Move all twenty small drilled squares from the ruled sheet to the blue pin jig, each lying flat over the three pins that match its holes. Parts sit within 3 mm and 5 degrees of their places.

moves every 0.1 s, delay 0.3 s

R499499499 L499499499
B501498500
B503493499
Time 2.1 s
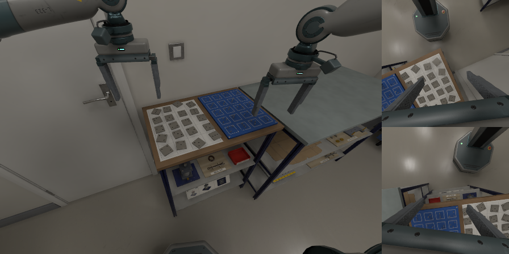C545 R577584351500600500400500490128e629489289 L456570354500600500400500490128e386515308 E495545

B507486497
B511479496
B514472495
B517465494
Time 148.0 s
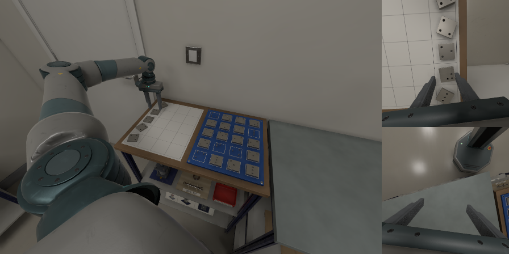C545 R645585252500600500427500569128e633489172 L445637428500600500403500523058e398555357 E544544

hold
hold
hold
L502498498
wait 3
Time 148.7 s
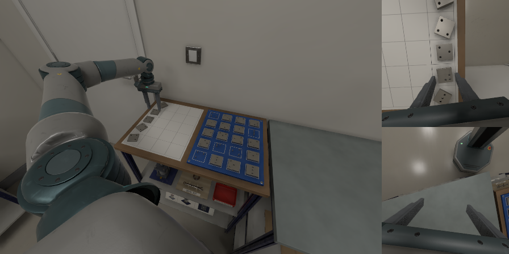C545 R645585252500600500427500569128e633489172 L445637428500600500403500523058e398555358 E544544

hold
L500505498
L500512499
L500517499
L500516499
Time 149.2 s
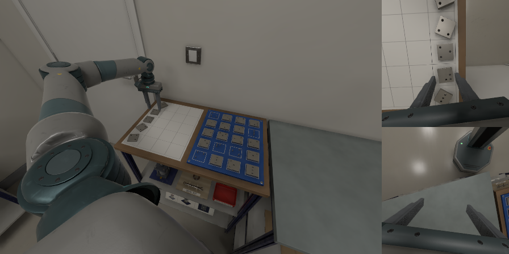C545 R645585252500600500427500569128e633489172 L445637428500600500403500523058e398555358 E544544

L500511499
L500506498
hold
hold
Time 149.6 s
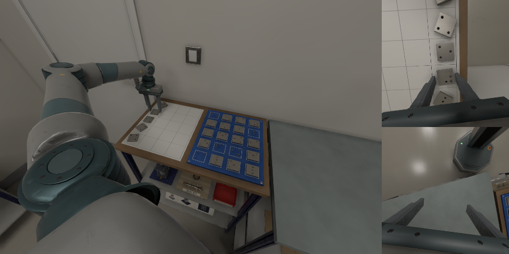C545 R645585252500600500427500569128e633489172 L445643428500600500403500523058e399556358 E544544

hold
L500499499500500500482
hold
hold
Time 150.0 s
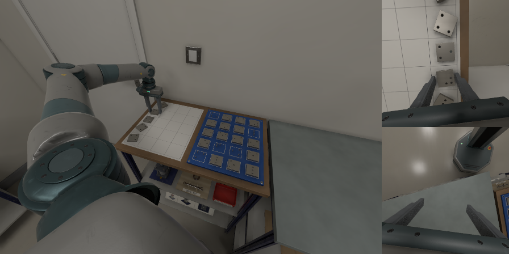C545 R645585252500600500427500569128e633489172 L445644428500600500403500523058e399556358 E544544

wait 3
L500491499
L501484498
L507475493
L515472486501501500500
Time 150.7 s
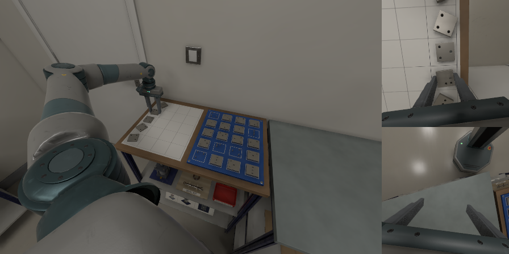C545 R645585252500600500427500569128e633489172 L445644428500600500403500523050e399556358 E544544

L527472477
L537476470500502500500
L545483464
L550489459499502500500
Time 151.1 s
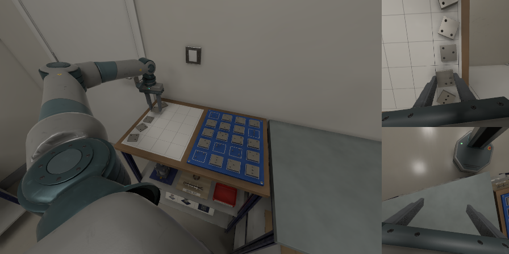C545 R645585252500600500427500569128e633489172 L449636424500600501403500523050e397555357 E544544

Re500500502 L552493457e513496509
L552496456e516496511
L552497456500501499500e520496513
L553498456499502500500
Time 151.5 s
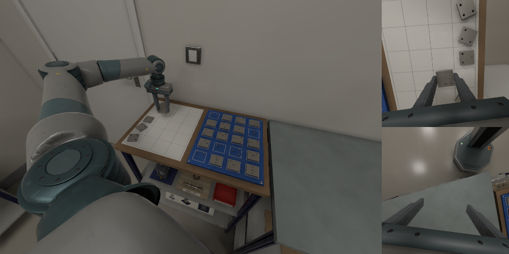C545 R645585252500600500427500569128e633489172 L465632412500600501403500525050e399554358 E544544

L553498456
L553499456499502500500
L553499456
L553498456500502499500e538498518
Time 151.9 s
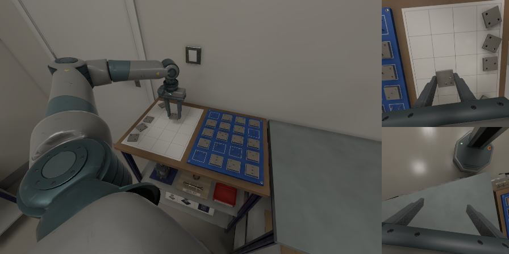C545 R645585252500600500427500569128e633489172 L483631398500600501404499527050e406553363 E544544

L552498457e540496518
L552498457500502499500e546497519
L552498457e549497518
L553499456
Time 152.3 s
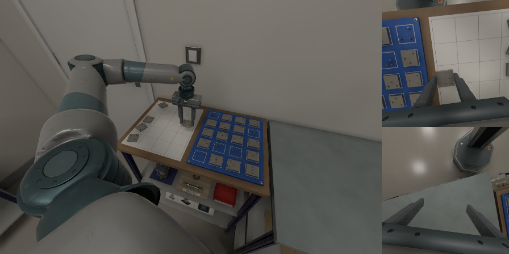C545 R644585252500600500427500569128e633489172 L501631384500600501404500529050e418552369 E544544

L552500456499502500500
L551502457
L547505461
L541508466500502499500e549504507
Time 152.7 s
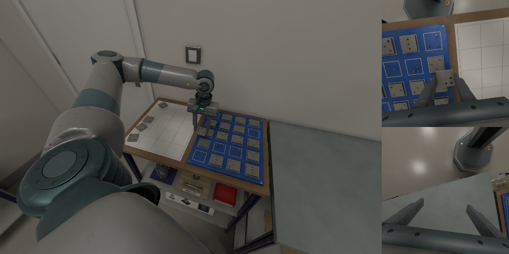C545 R644585252500600500427500569128e632488172 L519631369500600501405500530050e435552375 E544544

L531509474e539503504
L520507482
L511504490
hold
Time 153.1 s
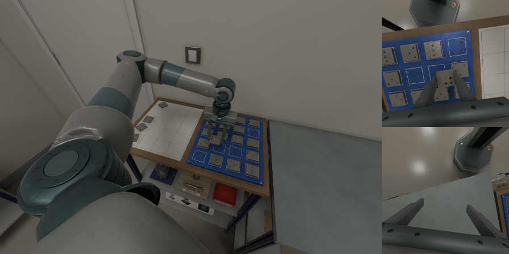C545 R644585252500600500427500569128e632488172 L533634358500600501405500532050e452553378 E544544

hold
L499499499
L499499499
hold
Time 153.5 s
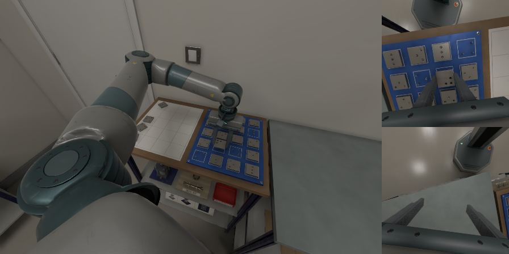C545 R644584252500600500427500569128e632488172 L536635355500600500405500532050e456553378 E544544

hold
hold
L498499500
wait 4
L499504499
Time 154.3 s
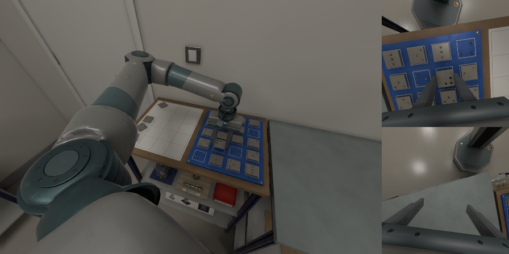C545 R644584252500600500427500569128e632488172 L536635356500600500405500532050e455553378 E544544

L500509499
L500513499
L500513499
L499510500
L499506500500500500510
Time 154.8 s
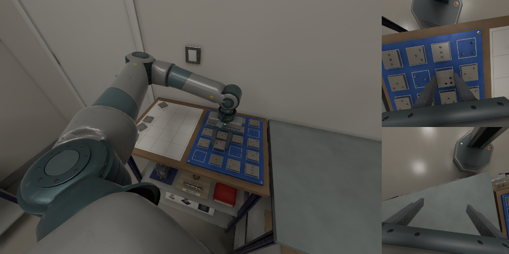C545 R644584252500600500427500569128e632488172 L536638355500600500405500532050e456554378 E544544

L499502499500500500508
hold
hold
hold
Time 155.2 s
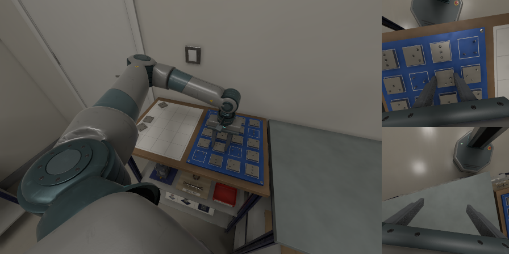C545 R644584252500600500427500569128e632488172 L536641356500600500405500532058e456556378 E544544

hold
L499492500
L498484500
L492476504
L484474508
L471479515
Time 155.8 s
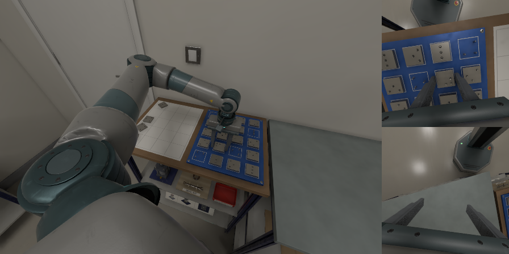C545 R644584252500600500427500569128e632488172 L536640356500600500405500532058e455555378 E544544

L459486521
L451493527e445496491
L446497529e442498488
Re502502503 L443499530500499500500e442498484
